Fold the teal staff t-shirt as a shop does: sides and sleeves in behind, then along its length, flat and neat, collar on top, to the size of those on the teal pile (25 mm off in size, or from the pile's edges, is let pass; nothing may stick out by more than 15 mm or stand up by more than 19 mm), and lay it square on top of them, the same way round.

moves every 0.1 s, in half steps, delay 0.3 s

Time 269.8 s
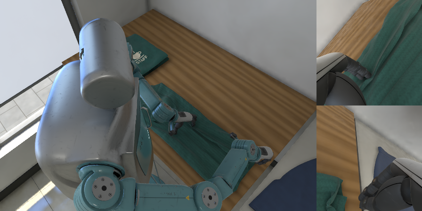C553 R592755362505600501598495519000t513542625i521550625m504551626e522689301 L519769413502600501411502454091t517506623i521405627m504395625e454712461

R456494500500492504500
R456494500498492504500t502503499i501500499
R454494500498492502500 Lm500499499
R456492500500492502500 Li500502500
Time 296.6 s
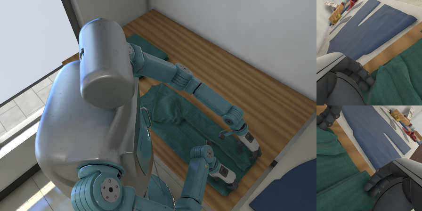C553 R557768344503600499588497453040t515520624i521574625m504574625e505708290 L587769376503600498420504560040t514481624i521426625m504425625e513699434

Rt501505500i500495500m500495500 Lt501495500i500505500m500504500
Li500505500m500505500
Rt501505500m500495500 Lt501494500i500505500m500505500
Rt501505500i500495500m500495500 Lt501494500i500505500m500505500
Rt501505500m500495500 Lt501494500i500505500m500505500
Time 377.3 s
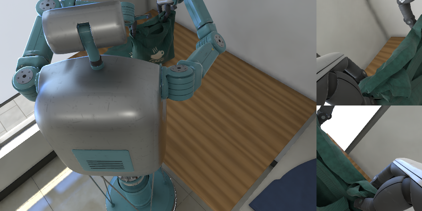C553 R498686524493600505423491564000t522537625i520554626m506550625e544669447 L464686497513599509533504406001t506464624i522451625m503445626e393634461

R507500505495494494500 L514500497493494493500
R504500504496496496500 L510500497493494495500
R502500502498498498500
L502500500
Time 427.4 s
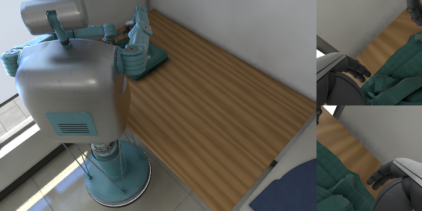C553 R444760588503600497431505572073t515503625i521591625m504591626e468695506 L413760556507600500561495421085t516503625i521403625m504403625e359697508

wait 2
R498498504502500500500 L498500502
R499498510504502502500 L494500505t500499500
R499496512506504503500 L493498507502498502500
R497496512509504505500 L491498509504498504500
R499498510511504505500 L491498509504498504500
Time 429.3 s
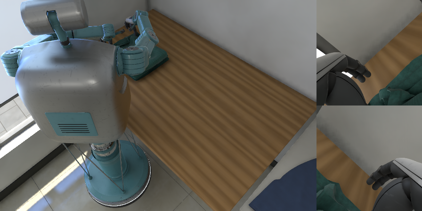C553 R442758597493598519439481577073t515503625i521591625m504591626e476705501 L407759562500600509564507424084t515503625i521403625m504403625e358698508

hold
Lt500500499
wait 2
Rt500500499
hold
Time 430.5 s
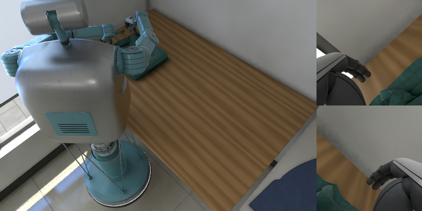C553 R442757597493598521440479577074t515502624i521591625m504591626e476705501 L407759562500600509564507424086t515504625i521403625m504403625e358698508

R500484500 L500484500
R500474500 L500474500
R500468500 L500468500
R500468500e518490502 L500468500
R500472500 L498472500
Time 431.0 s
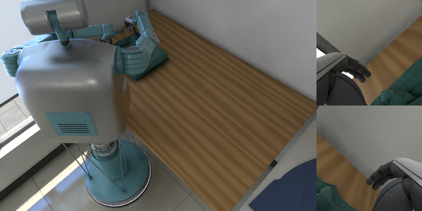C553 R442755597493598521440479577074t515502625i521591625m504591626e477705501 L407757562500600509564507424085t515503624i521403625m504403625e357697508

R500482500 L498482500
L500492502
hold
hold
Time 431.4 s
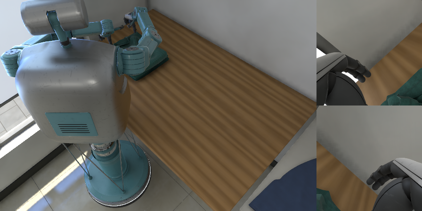C553 R442749597493598521440479577073t515503625i521591625m504591626e480703501 L407750562500600509564507424085t515503624i521403625m504403625e356694509

hold
R503496494498498500500t500503500i500496500m500496500 L503496494t500496500i500504500m500504500
R509492489496496498500t500509500i500490500m500491500 L507490489498502498500t500491500i500510500m500510500
R515488485496496496500t500511500i500488500m500488500 L511486485t500488500i500512500m500512500
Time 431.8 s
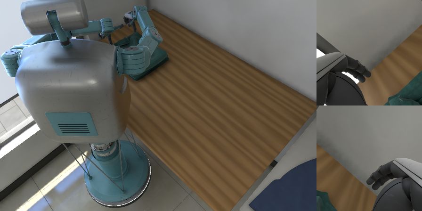C553 R442749597493598521440479577073t515503625i521591625m504591626e480703501 L407750562500600509564507424085t515503624i521403625m504403625e356694509

R514486481494496497500t500511500i500488500m500488500 L512486483498504496500t500489500i500512500m500512500
R514486479492496497500t500510500i500488500m500488500 L516486480495504494500t500489500i500512500m500512500
R516484478491494495500t500510500i500488500m500487500 L516484478495504494500t500490500i500512500m500512500
R518482476491494495500t500509500i500488500m500487500 L516482476495504494500t500490500i500512500m500512500
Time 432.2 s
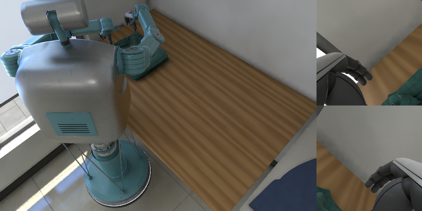C553 R444747594494598517438483576052t515512625i521579625m504580626e484703500 L409748559502600507563505422062t515492625i521415625m504415625e356693509

R520482474491494495500t500510500i500489500m500488500 L518480474495504494500t500491500i500512500m500512500
R519480472489494495500t500511500i500495500m500494500 L520478474495504494500t500490500i500512500m500512500e502488504
R519480472489492495500t500505500i500499500m500499500 L519478472495504494500t500490500i500506500m500507500
R519480472489492495500t500508498i500493498m500496498 L519480472493504495500t500489500i500506500m500505500
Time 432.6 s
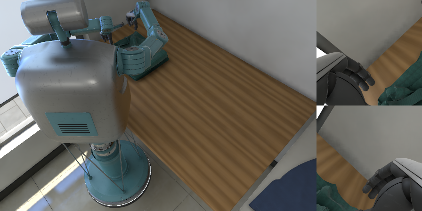C553 R448743589497599511434490575026t515523625i521565626m504564626e489702499 L412744555506600504561500421036t515480625i521430626m504430625e355693510

R519480472489492493500t500502500i500497500m500498500 L520480474493504495500t500497499i500504499
R519480472489494493500t500504499i500498499m500498499 L520480474495504494500t501489496i500511497m500506498
R519480472491494495500t501515495i499493497m500496498 L520480474495504494500t500497500i500501500m500502500e502482504
R520482474491494495500t499500500i500501500m500501500 L518480474495504494500t500491498i500504499m500502499e503472506
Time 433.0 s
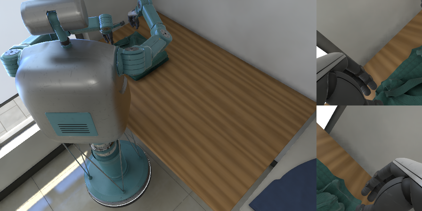C553 R452739583501600504430498571012t516532624i521559625m504560625e493700499 L416740549510600500558494419016t515469625i521438625m504438625e355691510

R518482476491494495500t500508498i500495499m500497499 L516480478496504496500t499505502i500496502m500499501e502476504
R514486479492494497500t501512496i500492498m500495499 L514484481496502496500t500499500i500501500m500501500e502484502
R514488481492496497500t500496502i500503502m500502501 L512486483496502496500t500503502i500497501m500499501e502484502
R512488483494496497500i500506502 L511488485496502496500e500486502
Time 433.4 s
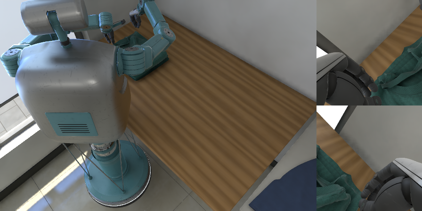C553 R456735576505600498427506568003t515539622i521556624m504558624e497698498 L421735543514599497555490417009t515465623i521442625m504440625e356687511

R509490485496496496500 L509490485498502496500e498486502
R505494491 L505494491t500501500e500488502
hold
R500500500498500500500
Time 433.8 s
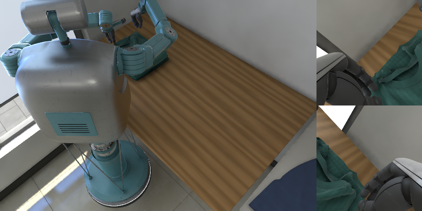C553 R458733573508600494425510566010t515535624i521559625m504560625e499697497 L423733540516599494554486417011t515466625i521440625m504440625e356684511

hold
hold
R496508502502500502500 L499508510498500500500t500505500i500495500m500495500
R490516503 L496516518496500498500t500510500i500489500m500489500
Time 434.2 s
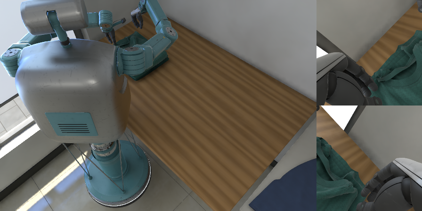C553 R459732573508599493425511565011t515534625i521560625m504561625e499696497 L423732540516598494554486417012t515467625i521440625m504440625e356683512

R488520503502502502500 L494520525496502496500t500515500i500484500m500484500
R486520503502502504500 L492520525496500496500t500515500i500485500m500485500
R486520503504502504500 L494518525496500498500
R488520503504502504500 L494518525496500498500
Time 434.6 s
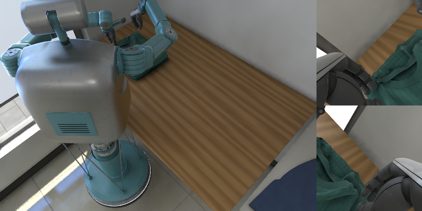C553 R457735573507600494425509566011t515534625i521560625m504561625e498698497 L422735543517598492554484417030t515475625i521431625m504430625e356684511

R488520503 L494518523496500498500
R488522503502502504500 L492520523496500498500
R488520503 L492520523496500496500
R488520503502502504500 L494520525496500496500
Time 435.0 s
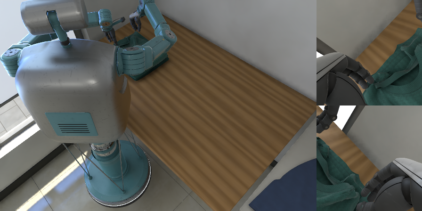C553 R455739574504600496426506567011t515534625i521560625m504561625e498701496 L421739548519598489553480418050t515485625i521421625m504421625e355686511

R486520503 L494520525
R488522503502500504500 L494520525496500498500
R488520503504500504500 L492520523496500498500
R488520503504502504500 L494518523496500498500
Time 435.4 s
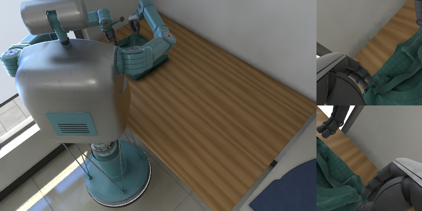C553 R452743575502600498426503568011t515534625i521560625m504561625e496703496 L420743552520597486553477418050t515485625i521421625m504421625e355688511

R492518503 L494520523496500498500
R498520502 L494520523
R500520500 L495520515498500498500
R500520498 L499518506
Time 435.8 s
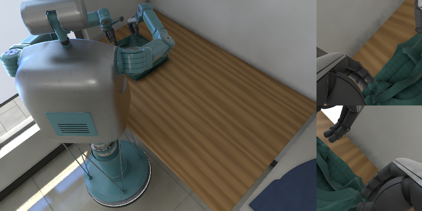C553 R450748576500600500427500568012t515534625i521560625m504561625e495706495 L418748558521596482553473419050t515485625i521421625m504421625e357689510

R500520500 L500520500
R500520500 L500520500
R500520500 L500520500
R500518500 L500518500
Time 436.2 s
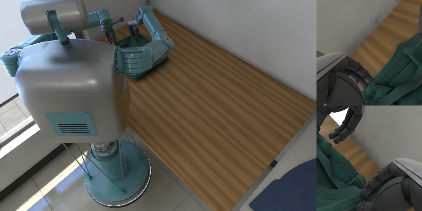C553 R450752575500600500427500568011t515534625i521560625m504561625e494707494 L418751559522596481552472420050t515485625i521421625m504421625e358691510

R500520500 L500520500
R500520500 L500520500
R500520500 L500520500
R500518500 L500518500
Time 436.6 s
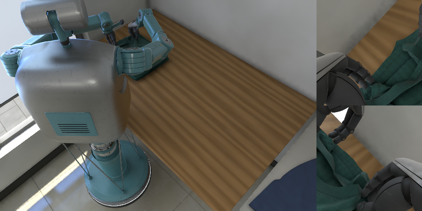C553 R450756576500600500427500568011t515534625i521560625m504561625e493709494 L418755559522596482552472419050t515485625i521421625m504421625e358693509

R500512500 L500512500
hold
Ri500501500
hold
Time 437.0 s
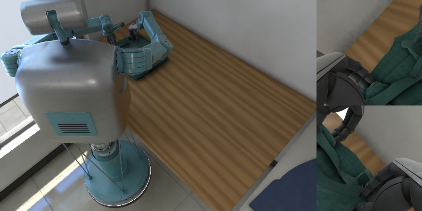C553 R450759575500600500427500568012t515534625i521560625m504561625e493710494 L418759559522596482552472419050t515485625i521421625m504421625e359695508

hold
R498502504
R499502506
R497502510502502500500
R497502512i500501501m500499500
R495502515502504500500
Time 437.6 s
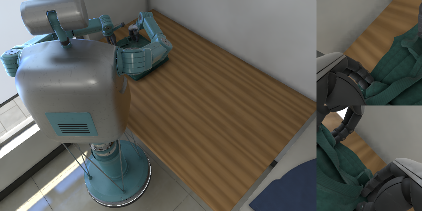C553 R449759576500600500427500568012t515534625i521560625m504561625e492710494 L418759559522596482552472419050t515485625i521421625m504421625e359695508

R493502515
R493502515504502502500t499500499i501500500
R496502517504502502500m500501500
R496502517504504500500
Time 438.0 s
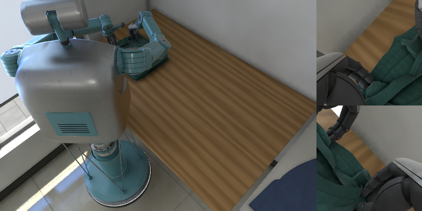C553 R448759579500600502428499570011t515533625i521560626m504559625e489709495 L418759559522596482552472419050t515485625i521421625m504421625e359695508

R494502517502504500500m500502501
R494502517502504500500m500502501
R494502517i499501500
R495502515504502502500 Lm501499500
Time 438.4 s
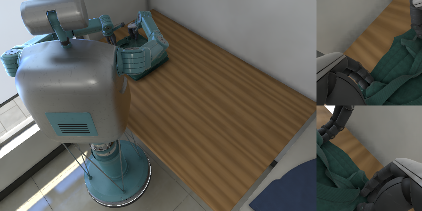C553 R447760582499600504430497571012t515533624i522560625m504559625e487708497 L418759559522596482552472419050t515485625i521421625m504421625e359695508

R497502512i499500500
R497502510502502500500t501501501
R495500509502502500500m500499500
R497502506
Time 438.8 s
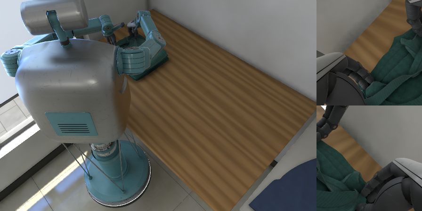C553 R446760585499600506431495572013t515533624i521560625m504561626e484707498 L418759559522596482552472419050t515486625i521421625m505420625e359695508

Lm499500500
Ri501501500
Rt500502499
hold
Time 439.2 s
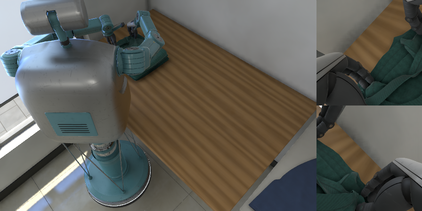C553 R446760586499600506432495573012t515532625i521560625m504560626e482707499 L418759559522596482552472419050t515486625i521421625m504420625e359695508

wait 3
R500490500 L500490500m500501500e496488504
R500480500i499501500 L500480500
R500470500i499500500 L500472500
R500468500 L500468500
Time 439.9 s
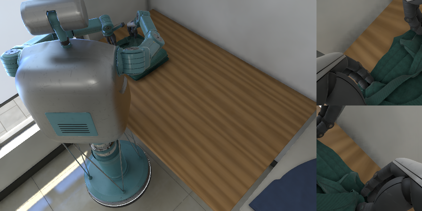C553 R446759586499600506432495573012t515534624i522560625m504560626e483707499 L418757559522596482552472419050t515486625i521421625m504421625e359695509

R500470500t500499500 L500468500
R502474498e514486503 L500472498
R509476491498500498500e522490498 L505478489500504498500
R518476482498498498500e532494495 L508480479502506496500
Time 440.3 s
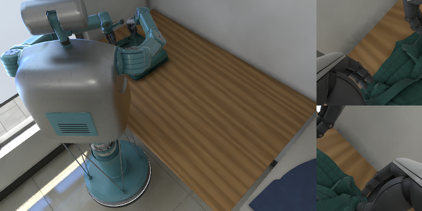C553 R446753586499600506432495573012t515534624i521560625m504560626e485705499 L418751559522596482552472419050t515486625i521421625m504421625e358691510

R524476476496496498500e535498489 L511478471502508496500
R527472471496494496500 L513474465500510496500
R531468467496494496500 L514470460499512494500
R535464464496494496500 L514468456501512494500
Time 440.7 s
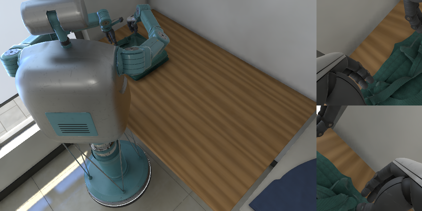C553 R449748583500600505431496572012t515533624i521560625m504560626e491704498 L419747555524595482549472417050t515486625i521421625m504421625e354690511

R539462462493492495500 L517464452501512494500
R540458460493492495500 L519462450499514494500
R542456458493492495500 L519462448499514492500e486484503
R544456456493492495500 L519462446499514492500
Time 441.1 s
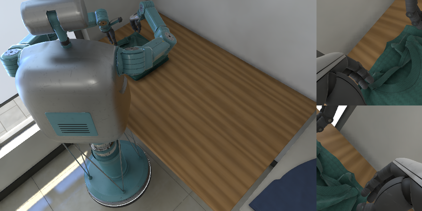C553 R456741576503600502427501569012t515533624i521560625m504560626e500702495 L423741546526595481541471413050t515486625i521421625m504421625e350689511

R544454454491492495500 L521460444501516492500
R546454453491492495500 L521458444501516492500
R546454455493492495500 L521458444499516492500
R544454456493492495500 L521460446499516492500
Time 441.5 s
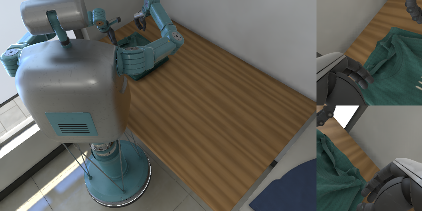C553 R465732566507600498424507564012t515533624i521560625m504560626e509699490 L427732535529593478530470409050t515486625i521421625m504421625e348686512

R542456456493492495500 L521460448501514492500
R540458458493492495500 L519462448501514492500
R538462460493492495500 L517464450499514494500
R537462464493492495500 L516468454499514494500e508482503
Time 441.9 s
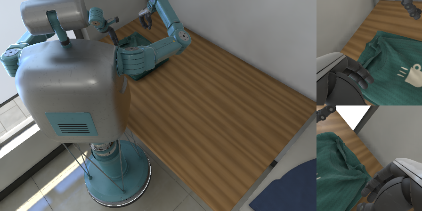C553 R476721556512599494420513559012t515533624i521560625m504560626e516694486 L432723522532591476516469406050t515486625i521421625m504421625e348684512

R533466467493494495500 L516470460499512494500e508482503
R529470469494496497500 L515472464499510494500e508490501
R526472473496496496500 L511474469502508496500
R522478478498496496500 L509480473502508496500
